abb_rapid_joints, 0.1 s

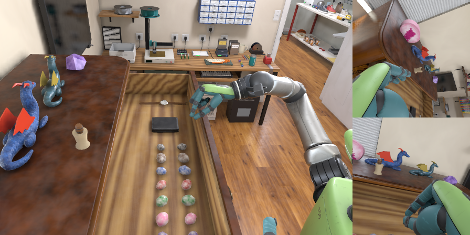R joints 136 62 -93 116 80 -59 70, 512 -179 200, 46 41 -79, 87 -4 49, 0, tips 15 40 125, 16 54 126, 6 44 74, -10 40 66, -21 39 59. L joints 80 64 -3 114 96 -84 132, 386 280 332, 36 -92 13, -87 -29 39, 96, tips 15 12 123, 21 -106 124, 4 -106 125, -13 -107 122, -28 -104 102. Camera 410 468 635, 20 -80 -57, -96 -27 4
T_ROB_R: MoveAbsJ [136.2,61.9,-93.4,116.3,79.8,-59.3,70.5], vmax, fine, tool0;
T_ROB_R: g_MoveTo 0.0;
T_ROB_R: Set_thumb [15.0,39.7,124.5];
T_ROB_R: Set_index [16.2,53.6,126.0];
T_ROB_R: Set_middle [6.3,43.7,74.2];
T_ROB_R: Set_ring [-10.0,40.2,66.0];
T_ROB_R: Set_little [-21.3,39.0,59.4];
T_ROB_L: MoveAbsJ [80.3,63.7,-2.6,114.5,96.1,-83.8,132.0], vmax, fine, tool0;
T_ROB_L: g_MoveTo 96.0;
T_ROB_L: Set_thumb [15.0,12.0,123.1];
T_ROB_L: Set_index [21.1,-105.6,124.2];
T_ROB_L: Set_middle [4.0,-106.2,125.3];
T_ROB_L: Set_ring [-12.6,-106.9,121.5];
T_ROB_L: Set_little [-28.1,-104.4,102.2];

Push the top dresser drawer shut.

T_ROB_R: MoveAbsJ [135.8,72.1,-91.5,124.0,81.6,-56.6,61.7], vmax, fine, tool0;
T_ROB_R: Set_thumb [15.5,48.6,121.5];
T_ROB_R: Set_index [18.2,43.2,122.5];
T_ROB_R: Set_middle [6.0,43.7,73.9];
T_ROB_R: Set_ring [-10.0,40.2,65.0];
T_ROB_R: Set_little [-20.7,39.0,59.7];
T_ROB_L: MoveAbsJ [80.4,63.7,-2.7,114.5,96.0,-83.8,132.0], vmax, fine, tool0;
